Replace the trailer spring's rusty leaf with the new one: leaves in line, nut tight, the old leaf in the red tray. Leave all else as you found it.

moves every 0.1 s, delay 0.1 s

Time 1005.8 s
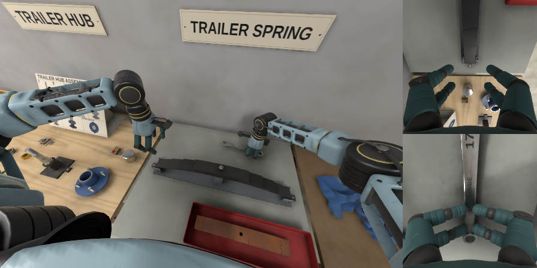C550 R563649343500600500537500593007t519489608i519512609m481511608r481489608e588563277 L454598320500600500477500403056t519536631i519464631m481464631r481536631e387545283

R496458494501498501500i500486488
R492451489500496501500m500486489r500513491
R488444485500494500500t500510492i500485487r500513490e515467494
R486441481500492500500m500486488r500514490e514467492
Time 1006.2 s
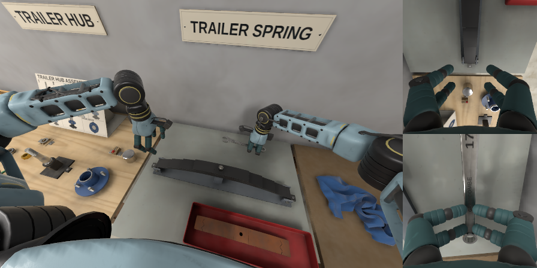C550 R561635341499600501534499594007t519489608i519512608m481511608r481489608e593556276 L454598320500600500477500403056t519536631i519464631m481464631r481536631e387545283

R487442475499491500500i500484486m500485487r500514489e516466487
R491449466499489501500
R498464456499487501500
R504481447499486500500
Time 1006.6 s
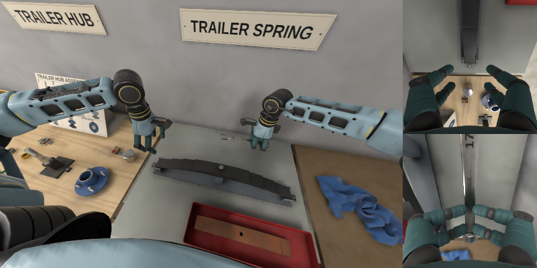C550 R557615332499600501523499597007t519489608i519512608m481511608r481489608e599544271 L454598320500600500477500403056t519536631i519464631m481464631r481536631e387545283

R509493442499485500500
R510500443499486500500
R507507454499488501500
R502514467499492501500
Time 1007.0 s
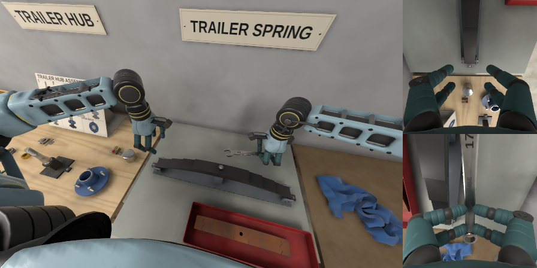C550 R560613314500600502506498600007t519489608i519512608m481511608r481489608e610541260 L454597320500600500477500403056t519536631i519464631m481464631r481536631e387545284

R498519481498495500500
R495520491
R496514497
hold
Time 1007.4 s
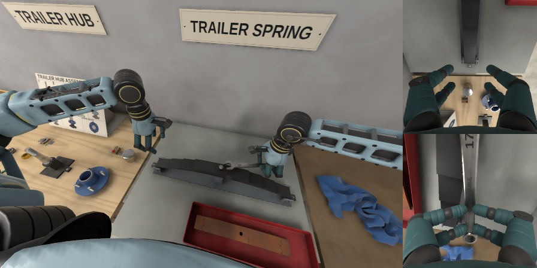C550 R559619307500600500500500600007t519489608i519512608m481511608r481489608e613543256 L454597320500600500477500403056t519536631i519464631m481464631r481536631e387545284

hold
hold
hold
hold
hold
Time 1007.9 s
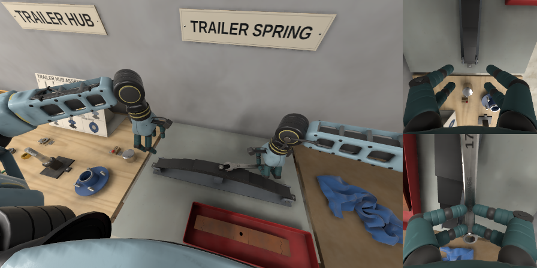C550 R559620307500600500500500600007t519489608i519512608m481511608r481489608e613544257 L454597320500600500477500403056t519536631i519464631m481464631r481536631e387545284

R499499499
hold
R499499499
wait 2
R499500500
R497500500501501500500
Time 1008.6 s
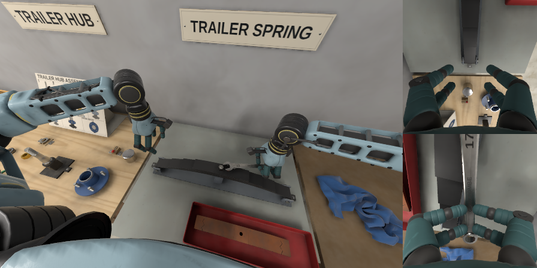C550 R558620307500600500500500600007t519489608i519512608m481511608r481489608e613544257 L454597320500600500477500403056t519536631i519464631m481464631r481536631e387545284

R496500498501502500500
R495499495501503500500
R496499491500504501500
R497499488500505501500i500484485r500514490e502497497
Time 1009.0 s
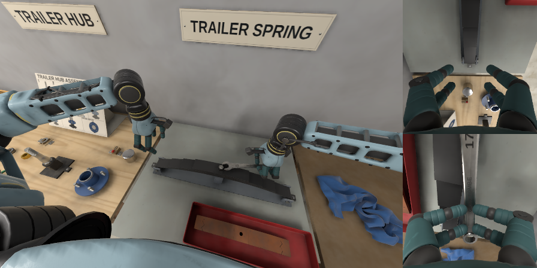C550 R557620307500600501502499600007t519489608i519512608m481511608r481489608e613544258 L454597320500600500477500403056t519536631i519464631m481464631r481536631e387545284

R498499484500508501500
R498499481500510500500
R497499480500512500500
R497499480500512500500
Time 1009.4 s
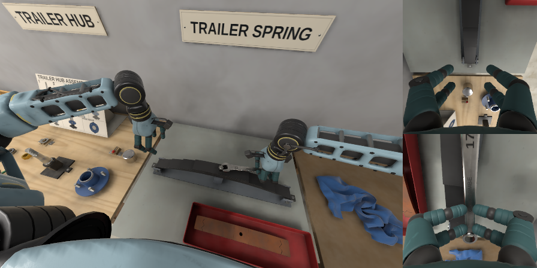C550 R556621302500600501511499599007t519489608i519512608m481511608r481489608e614544256 L454598320500600500477500403056t519536631i519464631m481464631r481536631e387545284

R496499481500512500500
R495499482500511501500
R493499484499510501500
R493500487499509501500
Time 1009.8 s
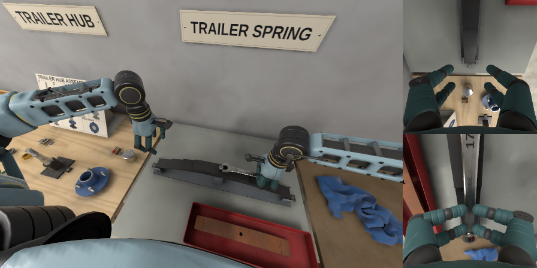C550 R555621296500600501527499596007t519489608i519512609m481511608r481489608e615544254 L454598320500600500477500403056t519536631i519464631m481464631r481536631e387545284

R494499491
R497499495500502500500
hold
hold
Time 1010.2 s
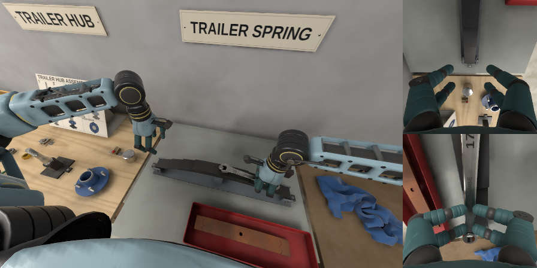C550 R553621293499600500535500594007t519489608i519512608m481511608r481489608e615544254 L454598320500600500477500403056t519536631i519464631m481464631r481536631e387545284

hold
R496499500
R493500501
R491500501
R491499499501501500500
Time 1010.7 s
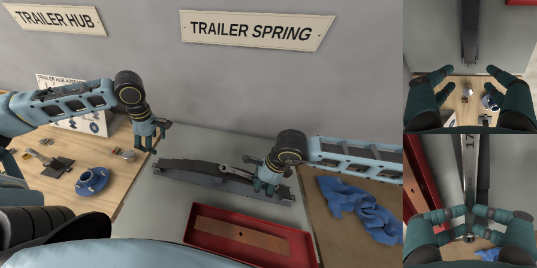C550 R552621293500600500536500593007t519489608i519512608m481511608r481489608e615544255 L454598320500600500477500403056t519536631i519464631m481464631r481536631e387545284

R489499487501511500500
R485499474501522500500e498498502
R481500469501528500500e497498504
R479499470501528500500e493497508
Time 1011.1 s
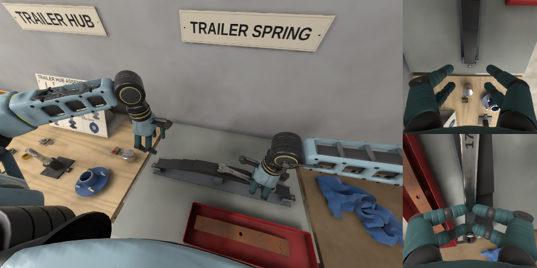C550 R548621290500600501546499589007t519489608i519512608m481511608r481489608e613544256 L454598320500600500477500403056t519536631i519464631m481464631r481536631e387545284

R478499473500526500500e491501511
R477499476500524500500e489501514
R476500479500523500500
R476500481500523500500i500483484m500484486
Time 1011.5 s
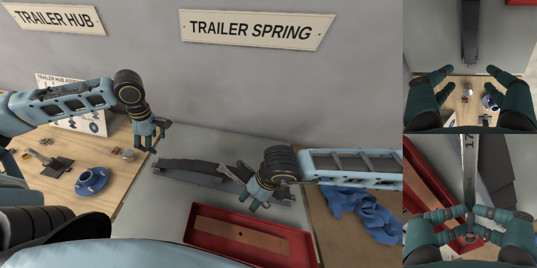C550 R542621281501600501571498570007t519489608i519512609m481512609r481489608e611543259 L454598320500600500477500403056t519536631i519464631m481464631r481536631e387545284

R475499483500522500500
R474499485500521500500
R474499487500520500500
R474500489501520500500
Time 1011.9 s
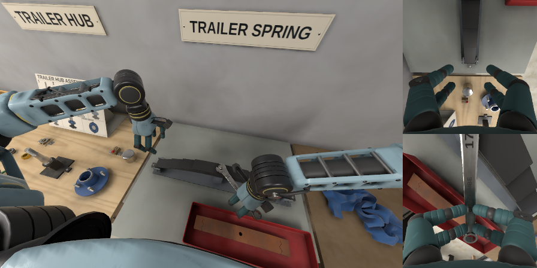C550 R534621275502600501587498549007t519489608i519512609m481512609r481489608e605544266 L454598320500600500477500403056t519536631i519464631m481464631r481536631e386545284

R474500490501519500500
R476500492500517500500
R482499495500512501500
hold
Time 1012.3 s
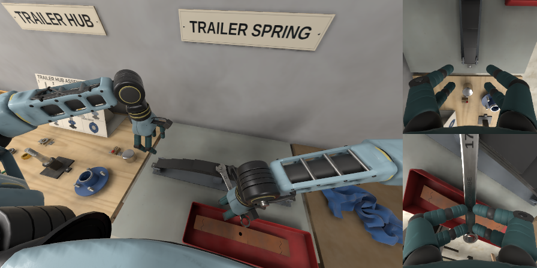C550 R527621272503600501596497528007t519489608i519512609m481512609r481489608e598546272 L454598320500600500477500403056t519536631i519464631m481464631r481536631e386545284

R493499498m500483484r500513490
hold
hold
hold
R493499498500503500500
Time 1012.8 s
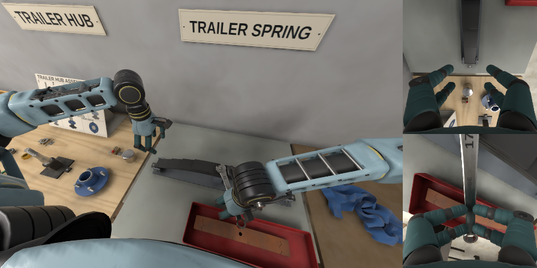C550 R525621272502600501597498523007t519489608i519512609m481512609r481489609e597546273 L454598320500600500477500403056t519536631i519464631m481464631r481536631e386545284

R490499498500505500500
R488499498500506500500
R488500498500506500500
R488500498501506500500
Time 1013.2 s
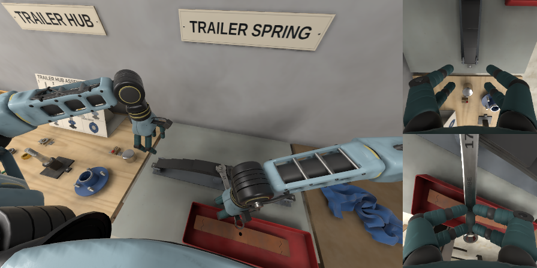C550 R524621271502600500598498519007t519489608i519512609m481512609r481489609e596546274 L454598320500600500477500403056t519536631i519464631m481464631r481536631e386545284

R488500498501506500500
R488499498500506500500
R489499499500505500500
R490499499500504500500
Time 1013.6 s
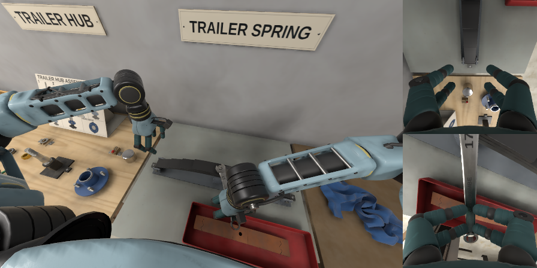C550 R522621271502600501599498513007t519489608i519512609m481512609r481490609e593547275 L454598320500600500477500403056t519536631i519464631m481464631r481536631e386545284

R490499499500504500500
R490499499500504500500
R490499499500504500500
R490499499500504500500
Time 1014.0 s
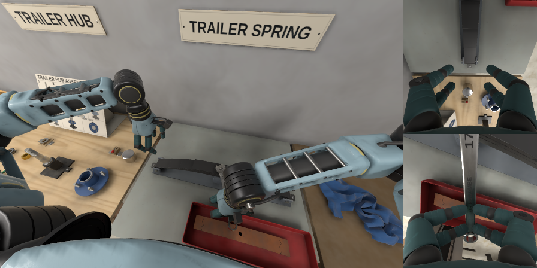C550 R520621271502600500600498508007t519489608i519512609m481512609r481490609e592547276 L454598320500600500477500403056t519536631i519464631m481464631r481536631e386545284

R490499499500504500500
R490500500500504500500
R490500500500504500500
R490499500501504500500
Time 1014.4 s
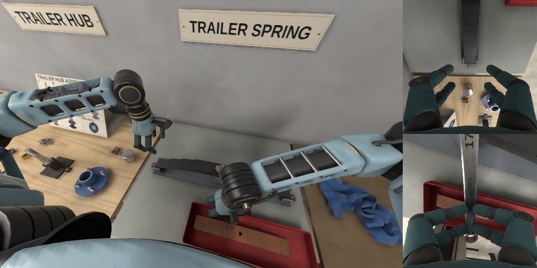C550 R519621271502600500600498504007t519489608i519512609m481512609r481490609e590548277 L454598320500600500477500403056t519536631i519464631m481464631r481536631e386545284

R490499500500504500500
R490499500500504500500
R490499500500504500500t500509494i500483483m500483483
R490499500500505500500
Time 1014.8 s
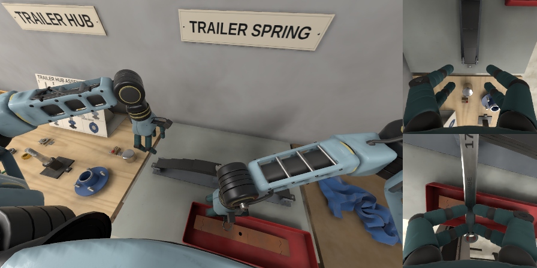C550 R517621271503600500600497500007t519489608i519512609m481512609r481490609e589548278 L454598320500600500477500403056t519536631i519464631m481464631r481536631e386545284

R489499500500505500500
R489499500500504500500
R490500501500504500500
hold
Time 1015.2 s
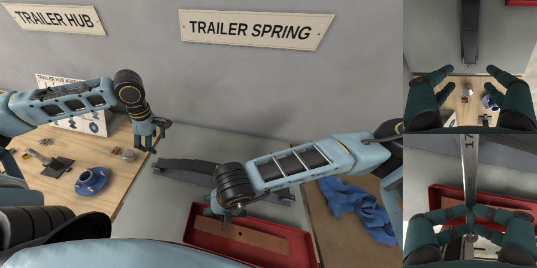C550 R516621271503600500600497495007t519489608i519512609m481512609r481490609e587548279 L454598320500600500477500403056t519536631i519464631m481464631r481536631e386545284

R498499499500500500500
R499499500
hold
hold
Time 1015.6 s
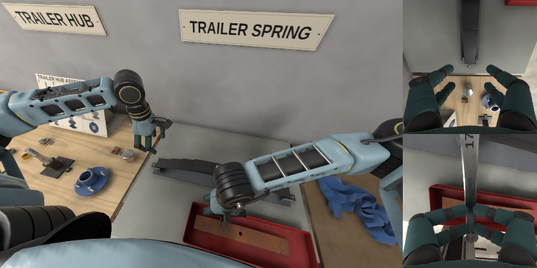C550 R516621271502600500600498495007t519489608i519512609m481512609r481490609e588548279 L454598320500600500477500403056t519536631i519464631m481464631r481536631e386545284

hold
Rm500482482r500512491
hold
R498499500500499500500
R499498501500499502500
R501498501500497502500
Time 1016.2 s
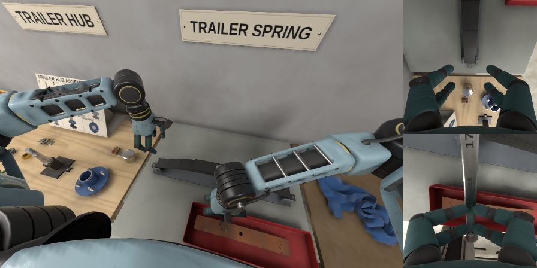C550 R516621271502600500600498495007t519489608i519512609m481512609r481490609e588548279 L454598320500600500477500403056t519536631i519464631m481464631r481536631e387545284

R505498501501494501500
R505499500501494500500
R504499500
R502499498
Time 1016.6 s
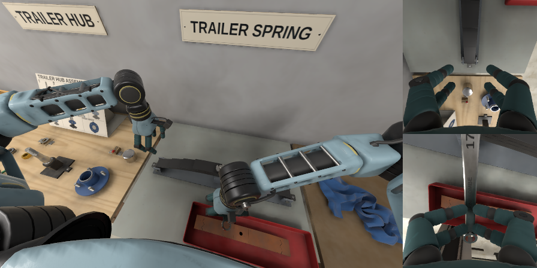C550 R517621271501600500600499499007t519489609i519512608m481512609r481489609e591548277 L454598321500600500477500403056t519536631i519464631m481464631r481536631e387545284

R501499496500499500500
hold
hold
R500499496r500514489
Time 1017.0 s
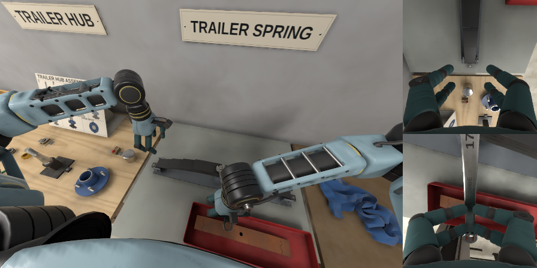C550 R518621270500600500600500501007t519489609i519512608m481511608r481489609e592548276 L454598320500600500477500403056t519536631i519464631m481464631r481536631e387545283

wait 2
R500499499
R499500501
R497500502501501500500
R495500502501502500500
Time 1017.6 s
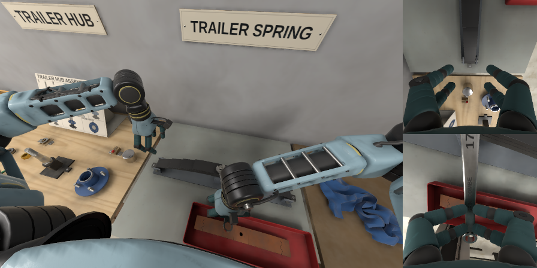C550 R518620270500600500600500501007t519489609i519512608m481511608r481489609e592548277 L454598320500600500477500403056t519536631i519464631m481464631r481536631e387545284

R494500502500503500500
R494501502
R495501502500502500500
R495501502
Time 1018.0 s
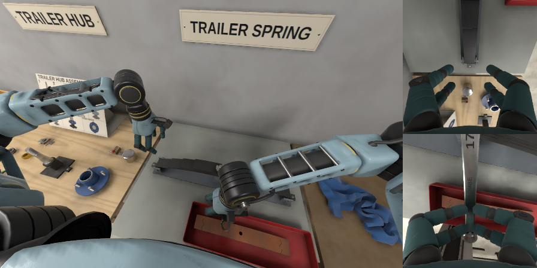C550 R517621271500600500600500498007t519489609i519512608m481511609r481489609e590549278 L454598321500600500477500403056t519536631i519464631m481464631r481536631e387545284

R495501502
hold
R495500502500500499500
hold
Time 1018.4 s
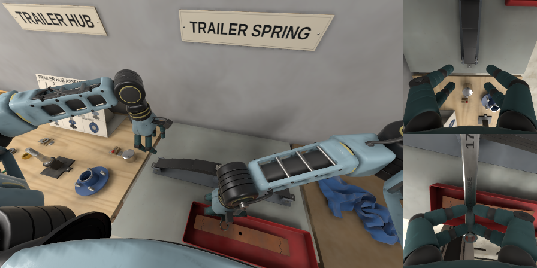C550 R516621271500600500600500496007t519489609i519512608m481512609r481489609e589549278 L454598321500600500477500403056t519536631i519464631m481464631r481536631e387545285

R498500501500499499500
R500499501500498500500
R503499501500496500500
R504498501500495500500
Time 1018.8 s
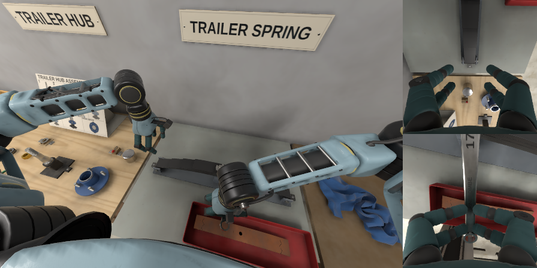C550 R517621271500600500600500497007t519489609i519512608m481512609r481489609e590549278 L454598321500600500477500403056t519536631i519464631m481464631r481536631e387545284

R504499501
R502499500
R501499498
R501499496i500483485
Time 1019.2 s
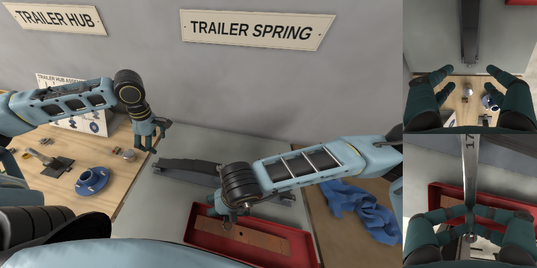C550 R518621271500600500600500501007t519489609i519512608m481511608r481489609e592548277 L454598321500600500477500403056t519536631i519464631m481464631r481536631e387545284

hold
hold
hold
R499499499
R498499501
